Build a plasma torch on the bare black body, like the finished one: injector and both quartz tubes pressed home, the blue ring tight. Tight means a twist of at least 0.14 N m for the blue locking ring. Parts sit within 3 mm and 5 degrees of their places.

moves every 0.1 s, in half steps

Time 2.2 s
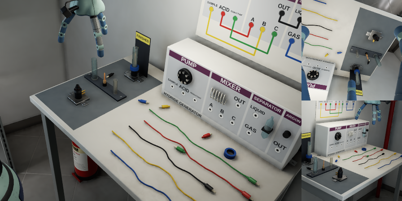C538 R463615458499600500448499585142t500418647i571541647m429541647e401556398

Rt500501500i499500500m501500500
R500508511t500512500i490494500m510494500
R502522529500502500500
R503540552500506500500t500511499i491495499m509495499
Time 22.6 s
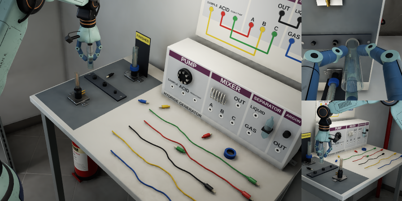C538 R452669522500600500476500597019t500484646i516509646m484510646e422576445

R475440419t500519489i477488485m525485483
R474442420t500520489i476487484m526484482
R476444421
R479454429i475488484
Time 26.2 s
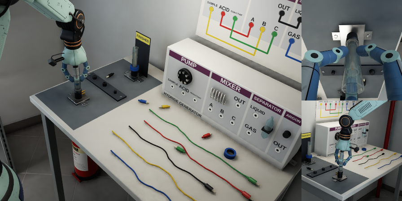C538 R443678496501600501476499597019t500485646i515509645m483509646e417565429

Rt500514493i483491491m521489489
Rt500515492i481490489m523488487
Rt500518491i479488487m525487485
R501494498t500520489i476487484m527485482
Rt500515492i482490489m521489487
R500496500t500505498i493496497m508496497
R500498500t500498500i501500500m499500500
Rt500497500i503501500m497501500
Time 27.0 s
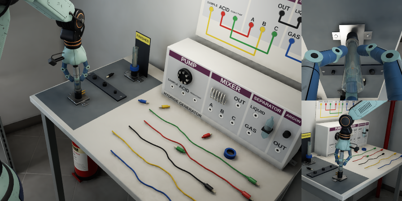C538 R443678496501600501476499597022t500483646i516510646m481510647e417565429

R500496500t500495500i504502500m496502500
R498476499t500481500i515509500m486509499
R498452499i515509500m488508499
R501428498497500501500t500487500i510506501m491506500
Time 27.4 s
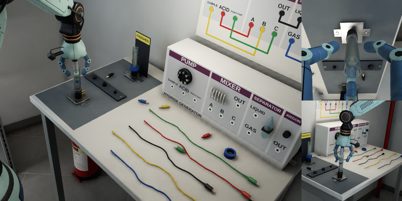C538 R443670496501600501476499597052t500466647i529517646m470517646e416564426

R501414498t500496500m497502500
R500426500499498502500
R499446502499498502500
R502472501497500501500
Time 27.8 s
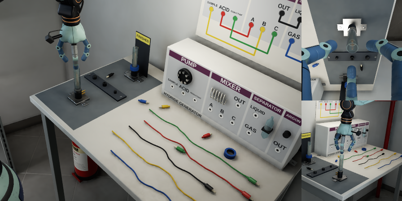C538 R443656496500600500475500597056t500464647i531518647m469518647e413561420

hold
hold
hold
hold
B501498500
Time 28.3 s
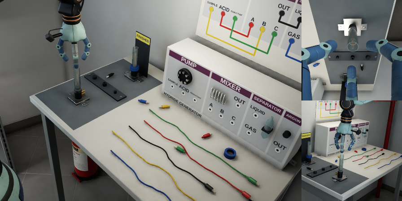C538 R444655496500600500475500597056t500464647i531518647m469518647e413561421

B502494500
B503489500
R501500498 B505484500
B506479500
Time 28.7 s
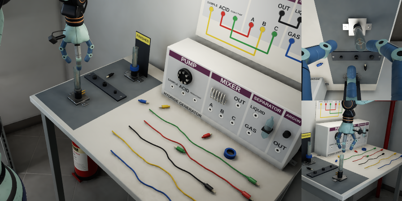C538 R448656492500600500475500597056t500464647i531518647m469518647e417561418

B507476500
B509474500
B510470501
B510467501
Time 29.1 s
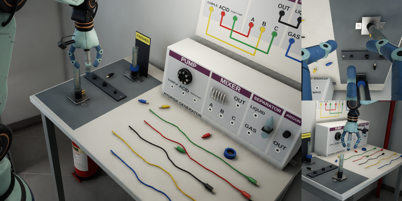C538 R457656484500600500475500597056t500464647i531518647m469518647e426561409

B510466500
B511464500
B512463500
B512463500
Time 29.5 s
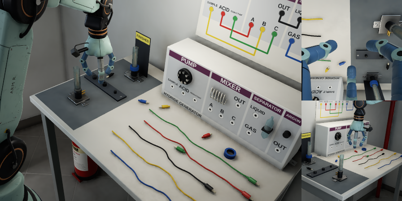C538 R468656474500600500475500597056t500464647i531518647m469518647e438561399

B512463500
B511464500
B510466500
B510467501
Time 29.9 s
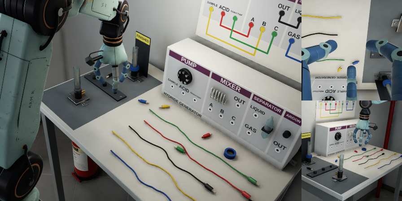C538 R482656462500600500475500597056t500464647i531518647m469518647e451561388

B509470501
B509473500
B508477500
B506481500
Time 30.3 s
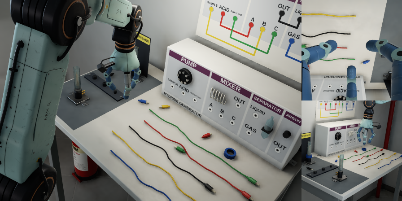C538 R491656454500600500475500597056t500464647i531518647m469518647e461561379

B504484500
B503489500
B502493500
hold
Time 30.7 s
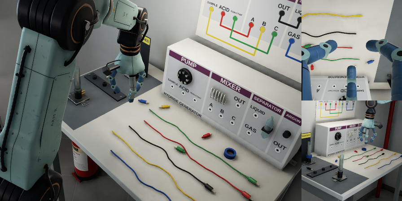C538 R495656451500600500475500597056t500464647i531518647m469518647e465561375

hold
hold
hold
hold
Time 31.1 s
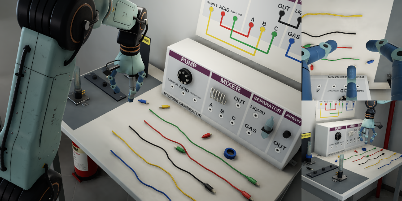C538 R494656451500600500475500597056t500464647i531518647m469518647e465561376

R525506494500496500500
R552512486500492500500
R579518481500484500500
R596524477500476500500
